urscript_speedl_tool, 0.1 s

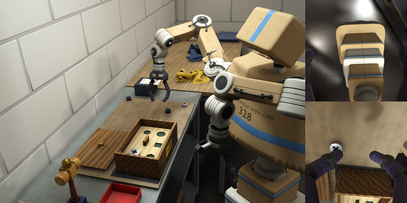R -13 682 1369, -7 98 -19, 97 2 -24, 40, tips 0 -29 146, 0 28 147. L 169 668 786, 0 100 0, -56 0 83, 126, tips 0 75 146, 0 -74 147. Camera 815, -3 45 89, 100 6 0

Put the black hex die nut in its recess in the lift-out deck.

speedl(in_tool([0.204, 0.078, 0.030, -0.07, 0.00, -0.23]), a=5) # right
rq_move(172) # right
set_thumb([0.000, 0.000, 0.000]) # right
set_index([0.000, 0.000, 0.000]) # right
speedl(in_tool([0.000, -0.001, 0.000, 0.00, 0.00, 0.00]), a=5) # left
rq_move(0) # left
set_thumb([0.000, 0.000, 0.000]) # left
set_index([0.000, 0.000, 0.000]) # left
